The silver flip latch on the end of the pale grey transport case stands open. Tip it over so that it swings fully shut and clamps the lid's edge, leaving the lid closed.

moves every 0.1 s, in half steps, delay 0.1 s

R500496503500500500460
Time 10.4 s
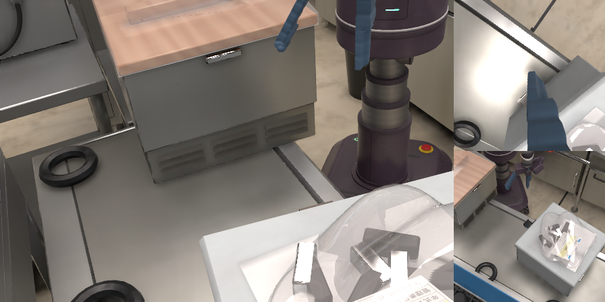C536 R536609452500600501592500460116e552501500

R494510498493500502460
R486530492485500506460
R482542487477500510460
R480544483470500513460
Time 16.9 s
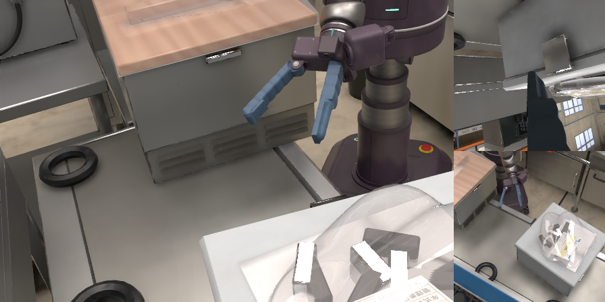C536 R516638444467550420592498461116e531542518

R500494507
R500496503e483508520
hold
hold
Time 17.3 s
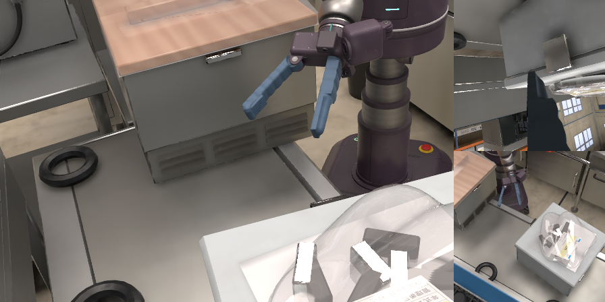C536 R516637446467550420592498461116e528541521

hold
hold
hold
hold
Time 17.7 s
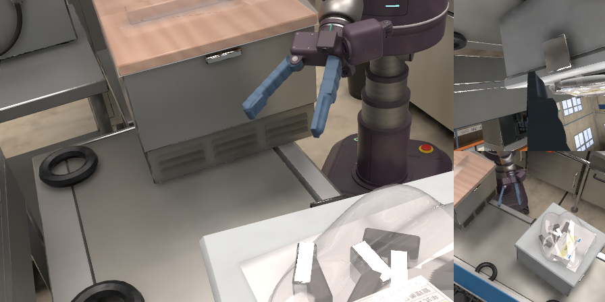C536 R516637446467550420592498461116e528542522

hold
hold
hold
hold
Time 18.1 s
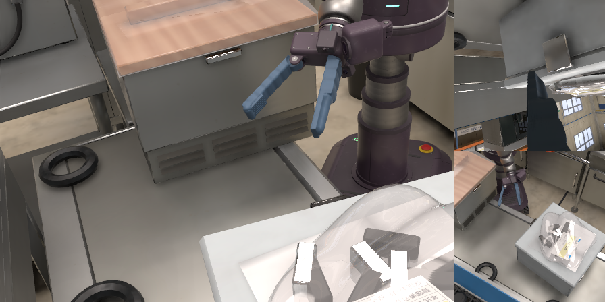C536 R516637446467550420592498461116e527542522

hold
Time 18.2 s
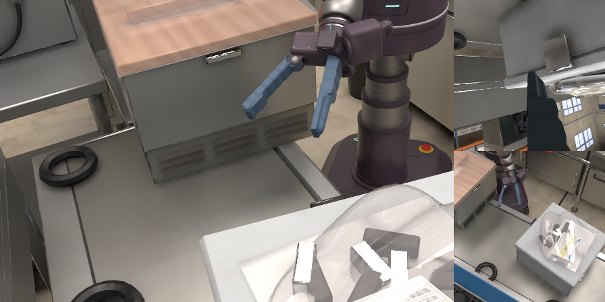C536 R516637446467550420592498461116e527542522

hold
R502496501
done
